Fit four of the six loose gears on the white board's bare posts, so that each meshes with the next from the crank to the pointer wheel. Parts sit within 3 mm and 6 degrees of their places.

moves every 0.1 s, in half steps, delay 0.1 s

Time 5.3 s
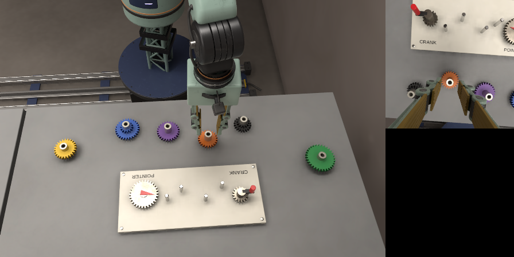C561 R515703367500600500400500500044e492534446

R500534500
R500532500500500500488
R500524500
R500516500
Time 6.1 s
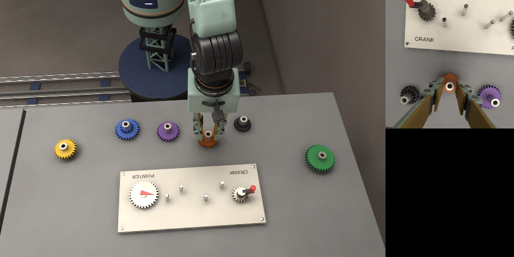C561 R515711368500600500400500500031e493538443

hold
hold
hold
hold
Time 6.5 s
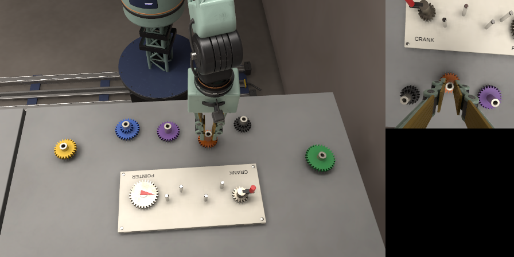C561 R515711368500600500400500500021e493538443

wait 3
R499480498
R496460493
R483444477
R472442455
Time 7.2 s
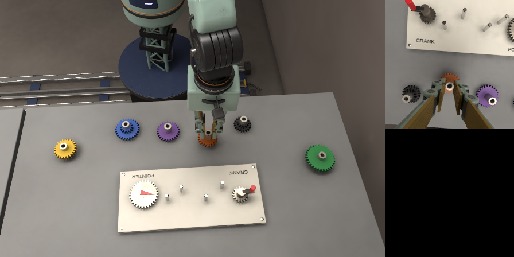C561 R515707367500600499400500500020e492536445

R459444435
R449456420500500500500
R444472413
R443482410
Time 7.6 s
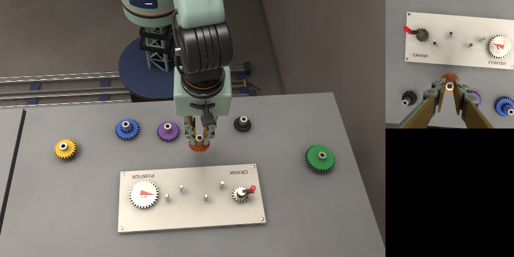C561 R507695354500600501400500500020e486536443

R442492408
R442502408496498501500
R446510413
R453516426
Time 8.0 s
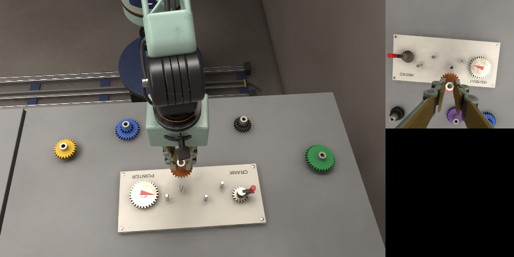C561 R495692334500600502400500499020e478547432

R465518445
R477518463
R489510480
hold
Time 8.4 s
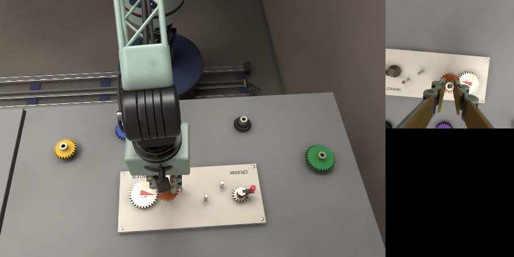C561 R487695321500600501400500499020e474558425

hold
hold
R502506501
R502514501
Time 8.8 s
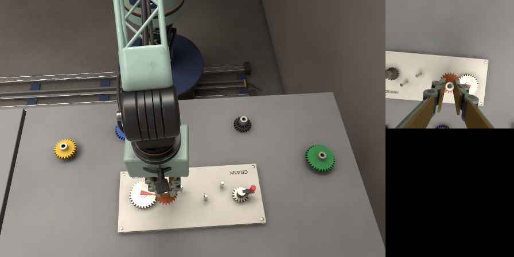C561 R487696320500600499400500499020e474557425

R500520500
R500520500
R500524500
R500528500
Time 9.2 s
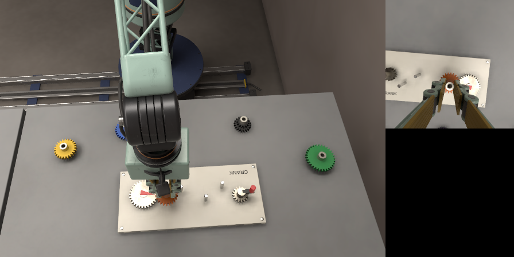C561 R487700320500600500400500499020e474559424

R500528500
R500522500
R500520500
R500520500
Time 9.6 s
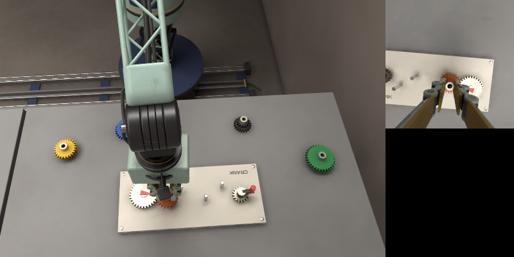C561 R487705320500600500400500499020e475562422

R500512500
hold
hold
R500502500502500501512
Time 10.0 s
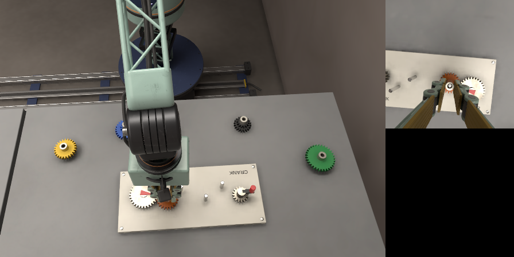C561 R487708320500600499400500499020e475563422

hold
hold
hold
hold
